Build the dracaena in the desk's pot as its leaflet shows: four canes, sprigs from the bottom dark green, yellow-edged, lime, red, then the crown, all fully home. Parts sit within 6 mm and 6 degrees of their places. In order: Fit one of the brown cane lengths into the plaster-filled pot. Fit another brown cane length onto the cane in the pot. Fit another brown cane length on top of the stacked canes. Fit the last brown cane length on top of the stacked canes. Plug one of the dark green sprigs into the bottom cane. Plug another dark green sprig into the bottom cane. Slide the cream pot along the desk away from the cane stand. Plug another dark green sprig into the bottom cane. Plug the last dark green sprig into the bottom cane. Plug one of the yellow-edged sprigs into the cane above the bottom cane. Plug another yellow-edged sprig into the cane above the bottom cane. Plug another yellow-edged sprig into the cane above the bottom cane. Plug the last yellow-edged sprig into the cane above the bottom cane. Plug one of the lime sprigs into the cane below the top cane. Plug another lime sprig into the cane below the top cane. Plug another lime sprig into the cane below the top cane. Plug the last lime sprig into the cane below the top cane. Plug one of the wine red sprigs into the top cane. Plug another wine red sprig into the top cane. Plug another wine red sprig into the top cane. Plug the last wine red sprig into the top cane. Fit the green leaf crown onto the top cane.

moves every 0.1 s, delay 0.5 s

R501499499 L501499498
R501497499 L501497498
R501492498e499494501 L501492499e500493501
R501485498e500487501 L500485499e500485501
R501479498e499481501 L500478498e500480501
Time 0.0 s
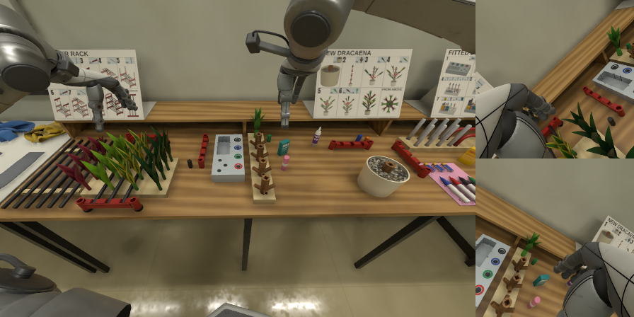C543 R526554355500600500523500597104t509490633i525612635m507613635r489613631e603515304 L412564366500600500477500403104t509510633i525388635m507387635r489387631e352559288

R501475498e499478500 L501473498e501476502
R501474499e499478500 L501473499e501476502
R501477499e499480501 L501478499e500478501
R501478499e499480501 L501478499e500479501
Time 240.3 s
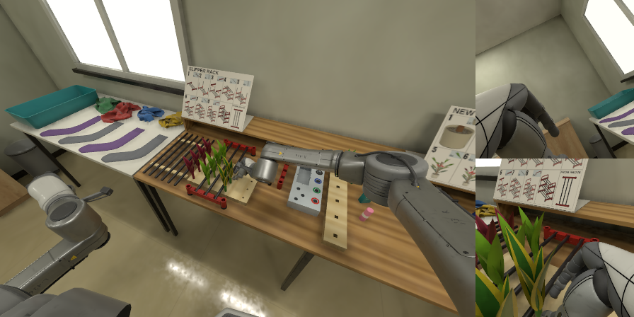C543 R494655390445583510518500598008t516533634i517567634m507547579r489544570e583575316 L359612341445568548563572470014t515471634i517428635m507453580r489456571e362607231

Rr500500501
hold
hold
hold
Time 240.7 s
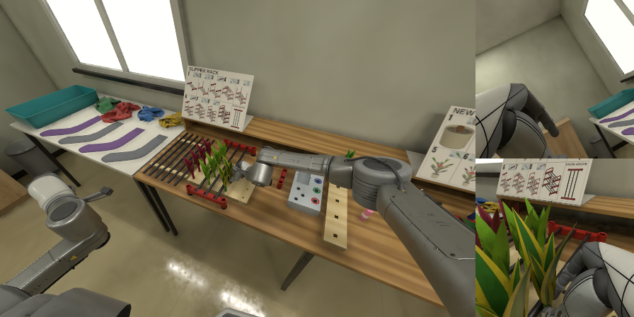C543 R491660391444583510518500598006t516535633i517566635m507547579r489543570e578579316 L359612341445568548563572470014t515471634i517428635m507453580r489456571e362607231

hold
hold
hold
hold
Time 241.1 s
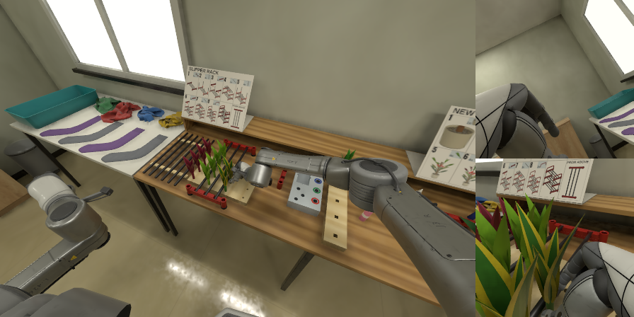C543 R490661391444583510518500598009t516533634i516569636m507547580r489544571e576580316 L359612341445568548563572470014t515471634i517428635m507453580r489456571e362607231

hold
Ri500498500
Rt501503501i501495500
Rt501504501i501494500
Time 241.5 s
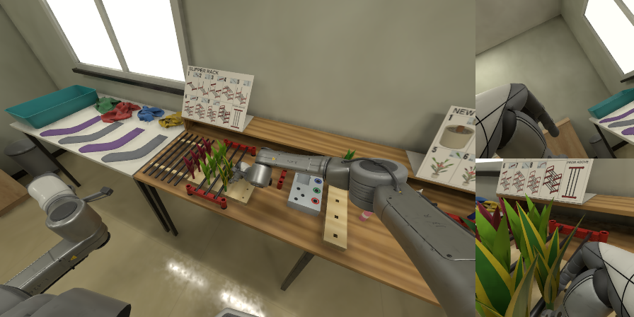C543 R490661391444583510518500598009t516533634i516569636m507547580r489544571e576580316 L359612341445568548563572470014t515471634i517428635m507453580r489456571e362607231

Rt501504500i501494500
Rt501506500i500494500
Rt501506500i500494500
Rt500503499i500496499
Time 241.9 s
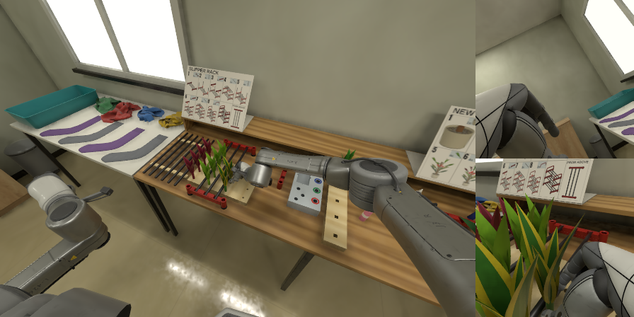C543 R490661391444583510518500598009t516533634i516568636m507547580r489544571e576580316 L359612341445568548563572470014t515471634i517428635m507453580r489456571e362607231

Rt500506497i501492496m500500498r500500498
Rt501511496i502488495m500500496r500500497
Rt501512496r500500497
Rt501512496m500500497r500500497
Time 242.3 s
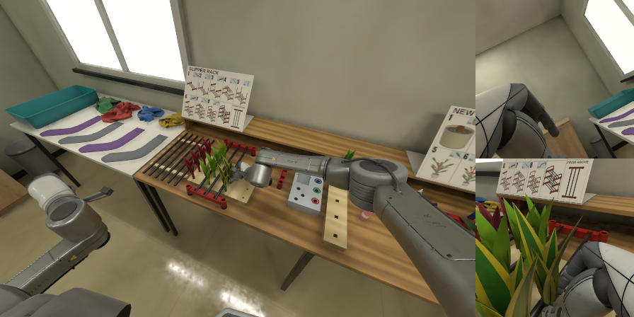C543 R490661391444583510518500598001t516537635i517562636m507547580r489544571e576580316 L359612341445568548563572470014t515471634i517428635m507453580r489456571e362607231

R501495498t501512496m500500497r500500497
R501490498t501511497m500500497r500500497
R501486499t501511497i502489496m500500497r500500497
R501485499t500510497m500500497r500501497
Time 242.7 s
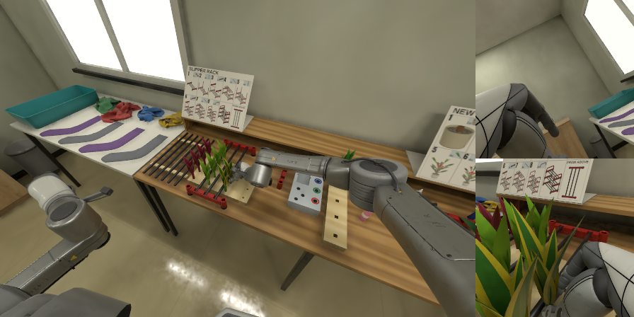C543 R490661391444583510518500598000t516537634i517560635m507547578r489544569e576580316 L359612341445568548563572470014t515471634i517428635m507453580r489456571e362607231

R502484500t500510497m500500497r500501497
R503484501500500501500t501510497m500500497r500501497
R506481502501500503500t500510497m500500497r500501498
R509477503501501504500t500510497m500501497
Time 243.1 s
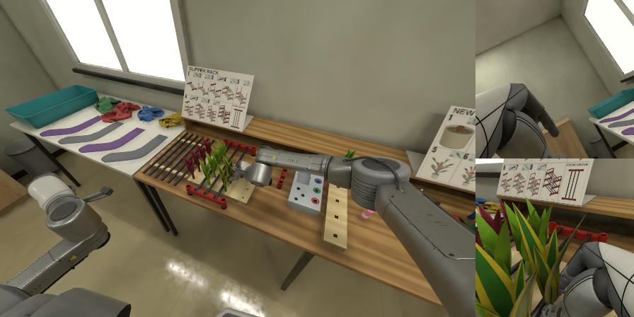C543 R490659391445583510518500598000t517538634i517560635m507547574r489544565e577579316 L359612341445568548563572470014t515471634i517428635m507453580r489456571e362607231

R512470502501501505500t500511497r500502499
R514463499500501506500t500511497
R515457495500501508500t500510497e526478496
R515454490499501510500t500510496e530477493
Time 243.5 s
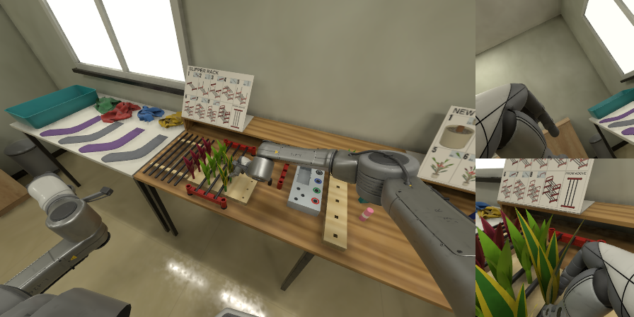C543 R491652392444582510518500598000t517539634i518559635m507547570r489545562e579575317 L359612341445568548563572470014t515471634i517428635m507453580r489456571e362607231

R515452485499501511500t500510496e532478490
R514452482498500511500t500510497e533479487
R513453480497499512500t500510497e531479486
R512454478497499512500t500510497e529481485
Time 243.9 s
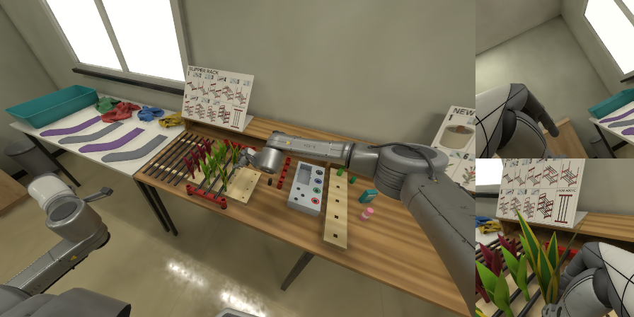C543 R496639393438577512520500598000t517539634i518559635m507548568r489547560e587569315 L359612341445568548563572470014t515471634i517428635m507453580r489456571e362607231

R511453477497499512500t500510497e528480484
R510454477497499513500t500510497e525480484
R509456477497499512500t500510497
R508459477497499511500t500510497
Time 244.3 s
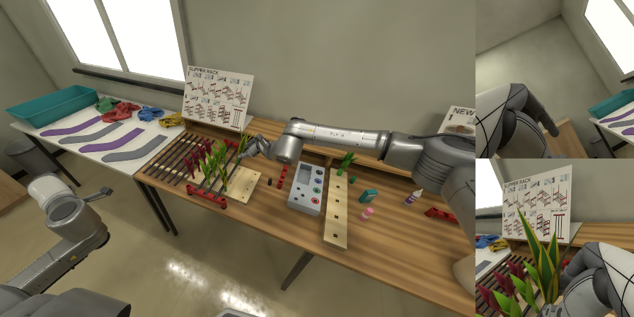C543 R501618387427567512521505598000t517539634i518559635m507548568r489547560e601560311 L359612341445568548563572470014t515471634i517428635m507453580r489456571e362607231

R506465478498498509500t500510497
R504472481499498507500t500510497
R502480485499499504500t500510497
R501486489499500503500t500510497
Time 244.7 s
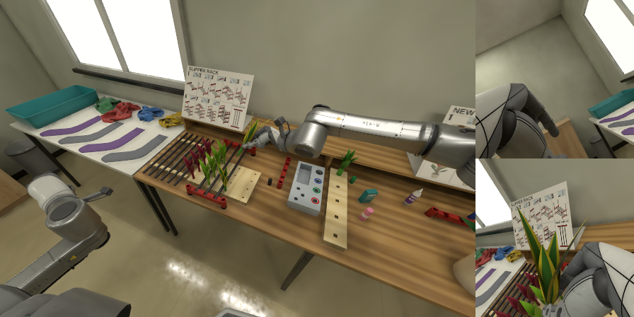C543 R505598378416553509519513597000t517539634i518559635m507548568r489547560e613552304 L358612341445568548563572470014t515471634i517428635m507453580r489456571e362608231

R501492494t500510497
Rt500510497
R500499498500499500500t500510497
Rt500510497
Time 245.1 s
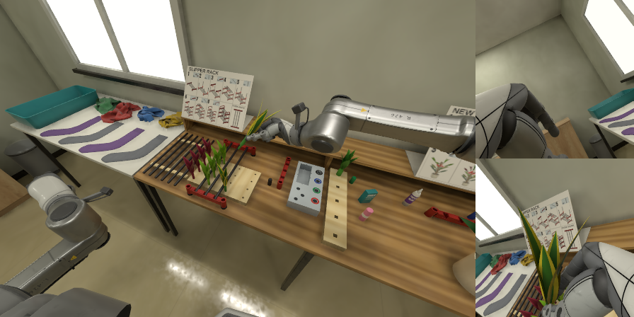C543 R507584370410544507516517597000t517539634i518559635m507548568r489547560e621546298 L358612341445568548563572470014t515471634i517428635m507453580r489456571e362607231

Rt500510497
Rt500510497
Rt500510497 B500499497
Rt500510497 B501497489
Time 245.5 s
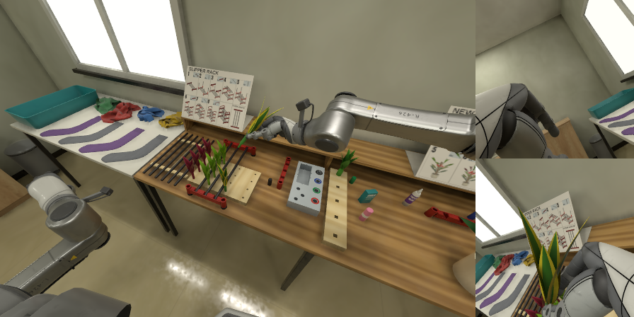C543 R508581368409542507516518597000t517539634i518559635m507548568r489547560e623545296 L358612341445568548563572470014t515471634i517428635m507453580r489456571e362607231

Rt500510497 B502495479
Rt500510497 B503492470
R503500499t500510497 B503489462
Rt500510497 B503487453
Rt500510497 B504485445
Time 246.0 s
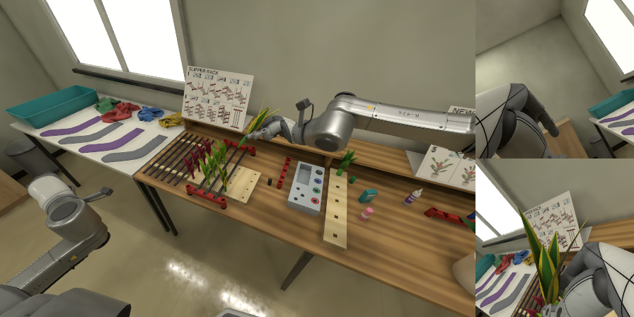C543 R507581368410542506515518597000t517539634i518559635m507548568r489547560e623545296 L359612341445568548563572470014t515471634i517428635m507453580r489456571e362607231

Rt500510497 B505483439
Rt500510497 B505482433
Rt500510497 B505481428
Rt500510497 B505479424
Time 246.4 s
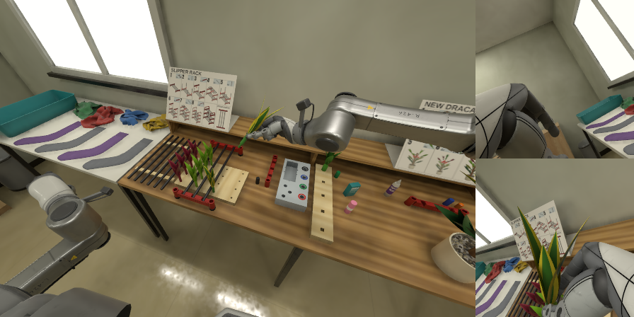C543 R508581368410542506515518597000t517539634i518559635m507548568r489547560e623545296 L359612341445568548563572470014t515471634i517428635m507453580r489456571e363607231

Rt500510497 B505478420
Rt500510497 B505478418
Rt500510497 B505478418
Rt500510497 B506477418
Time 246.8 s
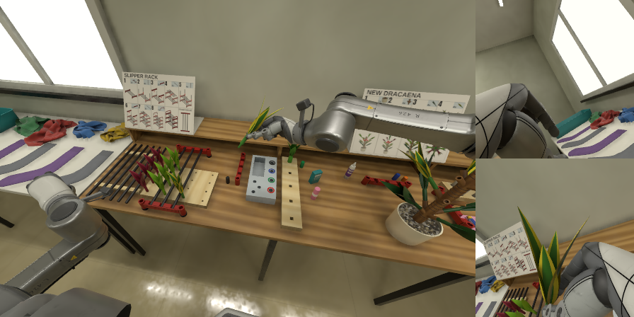C543 R508581368409542506515518597000t517539634i518559635m507548568r489547560e623545296 L359612341445568548563572470014t515471634i517428635m507453580r489456571e362607231

Rt500510497 B506478419
Rt500510497 B505479422
Rt500510497 B505480426
Rt500510497 B505481430
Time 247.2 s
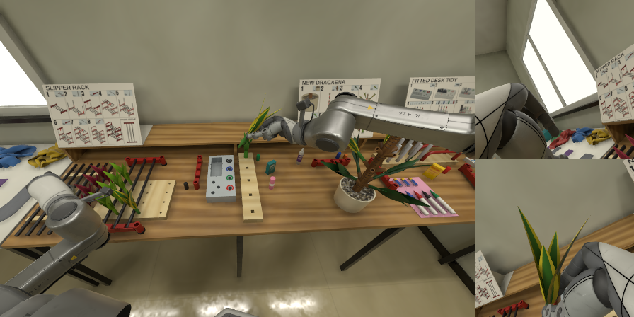C543 R508581368409542506515518597000t517539634i518559635m507548568r489547560e623545296 L359612341445568548563572470014t515471634i517428635m507453580r489456571e362607231

Rt500510497 B504483436
Rt500510497 B504484442
Rt500510497 B504486450
Rt500510497 B503488458
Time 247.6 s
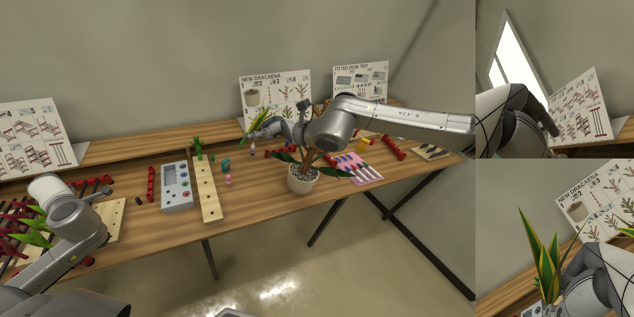C543 R507581367409542506515518597000t517539634i518559635m507548568r489547560e622545296 L358612341445568548563572470014t515471634i517428635m507453580r489456571e362607231

Rt500510497 B502491466
Rt500510497 B502494475
Rt500510497 B502496484
Rt500510497
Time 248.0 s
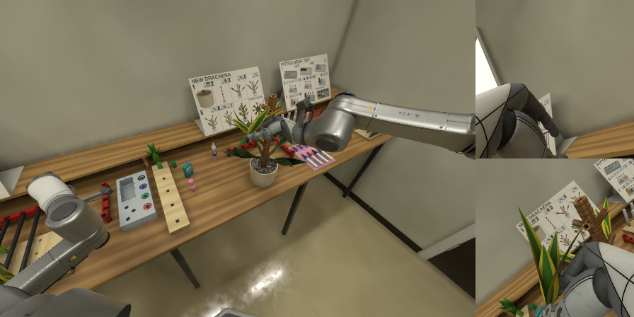C543 R507581368409542506515518597000t517539634i518559635m507548568r489547560e622545296 L358612341445568548563572470014t515471634i517428635m507453580r489456571e362607231

Rt500510497
Rt500510497
Rt500510497
Rt500510497
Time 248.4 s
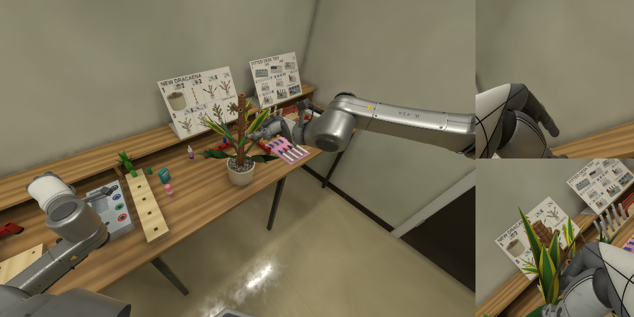C543 R507581368409542506515518597000t517539634i518559635m507548568r489547560e622545296 L358612341445568548563572470014t515471634i517428635m507453580r489456571e361607231

Rt500510497
Rt500510497
Rt500510497
Rt500510497
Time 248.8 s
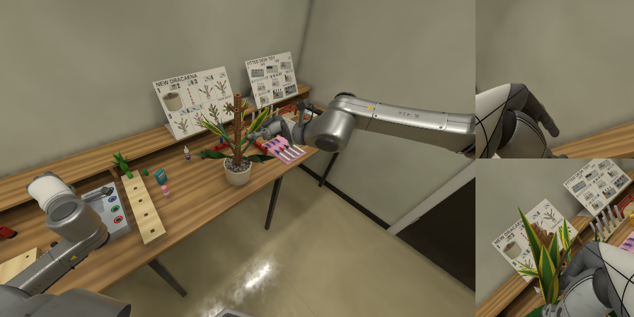C543 R507581368409542506515518597000t517539634i518559635m507548568r489547560e623545296 L358612341445568548563572470014t515471634i517428635m507453580r489456571e362607231

Rt500510497
R501499499t500510497
R501502503t500510497
R501505509501501502500t500510497
R502509516502501503500t500510497
R504512523503501504500t500510497
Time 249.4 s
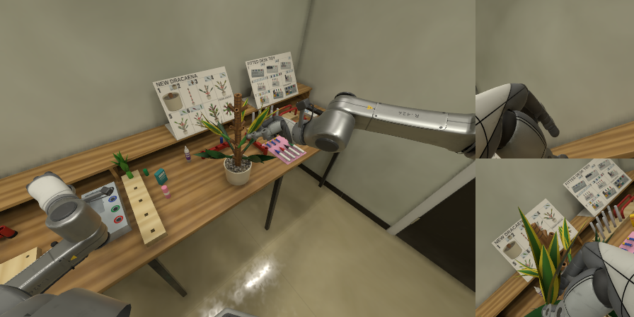C543 R507581368409542506515518597000t517539634i518559635m507548568r489547560e623545296 L358612341445568548563572470014t515471634i517428635m507453580r489456571e362607231

R507518529504502506500t500510497
R511523533504504508500t500510497
R517527534506505508500t500510497
R522528534507506508500t500510497
